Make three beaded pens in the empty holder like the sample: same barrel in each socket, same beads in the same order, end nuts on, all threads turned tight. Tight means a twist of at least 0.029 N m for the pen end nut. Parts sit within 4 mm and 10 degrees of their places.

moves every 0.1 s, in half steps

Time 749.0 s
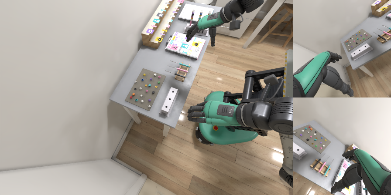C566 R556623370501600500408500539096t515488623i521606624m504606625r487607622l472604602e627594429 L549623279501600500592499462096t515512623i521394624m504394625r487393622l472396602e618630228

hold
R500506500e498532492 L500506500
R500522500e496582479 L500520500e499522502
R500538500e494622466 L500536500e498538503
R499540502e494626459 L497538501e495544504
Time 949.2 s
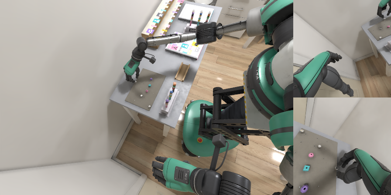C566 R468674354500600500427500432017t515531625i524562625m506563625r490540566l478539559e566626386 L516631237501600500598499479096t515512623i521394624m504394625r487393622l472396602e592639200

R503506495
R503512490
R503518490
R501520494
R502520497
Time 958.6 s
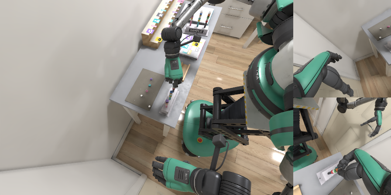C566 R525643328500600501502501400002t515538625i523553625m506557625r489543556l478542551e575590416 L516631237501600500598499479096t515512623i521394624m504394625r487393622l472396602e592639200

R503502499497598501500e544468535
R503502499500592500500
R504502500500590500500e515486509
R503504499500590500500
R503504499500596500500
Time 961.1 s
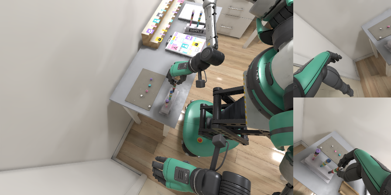C566 R526644328500600500402500519014t514532625i524559625m506563625r490543557l478542552e564578403 L516631237501600500598499479096t515512623i521394624m504394625r487393622l472396602e592639200

R503496502500384500500t501497499i500505500m500502500r500499505l500499503e581494590
R499496502499388502500m500499500r500499503l501498505
R500498500499394502500r500501505l501500503e559492549
R502500501497404501500
R497496501497412501500l500500502
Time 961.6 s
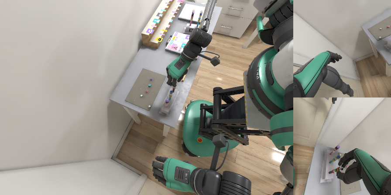C566 R527644328500600501426501433017t515531624i524562625m506563625r490541564l478540557e580577418 L516631237501600500598499479096t515512623i521394624m504394625r487393622l472396602e592639200

R496498502497416501500r500500502
R495498501497418501500
R496498500497416501500l501500501e482550492
R497498501500412500500r500499501
R499500502500400500500l501500501
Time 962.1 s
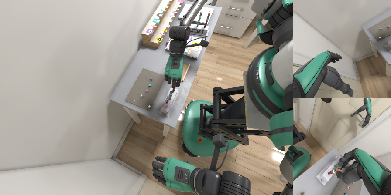C566 R526644329500600501491501400017t515531624i524562625m506563625r490541565l479540559e578584418 L516631237501600500598499479096t515512623i521394624m504394625r487393622l472396602e592639200

R498498499500388500500l500499501
R498500496500380500500
R497500498499380502500e430514419
R498500499500380500500
R498500499502380501500t500503500i500497500m500496500e440486406
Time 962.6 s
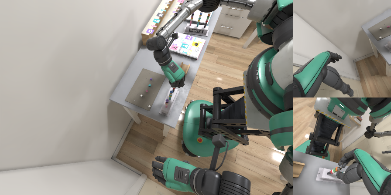C566 R525644328501600499581499442017t515531624i524562625m506563625r490540566l478539560e562590401 L515631237501600500598499479096t515512623i521394624m504394625r487393622l472396602e592639200

R498502499503380502500t500504500i500496500m500495500
R497500501502388504500t500504500i500496500m500495500e462480419
R500500500503406502500t500504500i500496500m500495500e475470436
R499500502503432502500t500504500i500496500m500495500e484464453
R499500502503464502500t500504500i500495500m500495500
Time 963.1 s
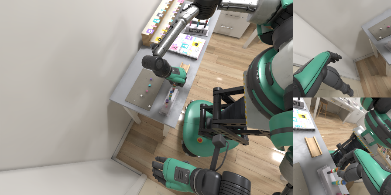C566 R525644328500600500598500518006t515535625i524557626m506555626r490540566l478539560e553585383 L516631237501600500598499479096t515512623i521394624m504394625r487393622l472396602e592639200

R499500502502494501500t499500500i500499500m500499500
R499500502500528500500t500505498i499498499m500498498l500500499
R501500503500558500500t501510496i499497498m500497497r500500497l501500497
R501500503500588500500t501511496i499496498m500496497e520506556
R502498501500608500500t501510497i499495498m500495498r500500497l501501497
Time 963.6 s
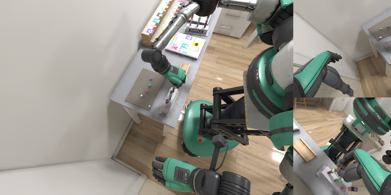C566 R525644328500600500597500474004t515537624i524557625m507555625r490540563l479539557e555585388 L515631237501600500598499479096t515512623i521394624m504394625r487393622l472396602e592639200

R502498501498616499500r500500497l501501497
R503498502498618499500t501508498r500500497
R503498502498618499500r500500497l500500498e566498593
R503498502498618499500r500500497l500500498
R503498499499618502500e572476575
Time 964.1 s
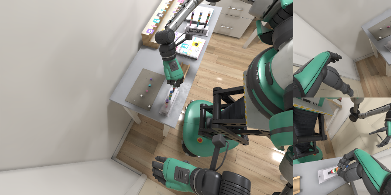C566 R525644329501600501528500404004t515537624i524557625m507554625r490540559l479540553e569586409 L515631237501600500598499479096t515512623i521394624m504394625r487393622l472396602e592639200

R503498499499614502500t501509497r500501497l500501498
R504498498497600501500e550442537
R504498498497586501500e533420515
R503498499500578500500
R503500499500574500500r499501499l500501499
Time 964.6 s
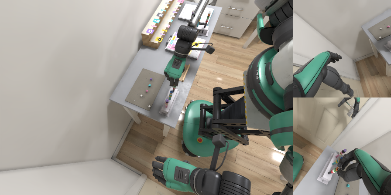C566 R526644328501600501449501414004t515537624i524557625m507554625r490541557l479541552e580571417 L516631237501600500598499479096t515512623i521394624m504394625r487393622l472396602e592639200

R503500499500572500500
R503500499500572500500e495474488
R503500499500580500500r500502499
R501500498500590500500
R499500497500602500500e449498453
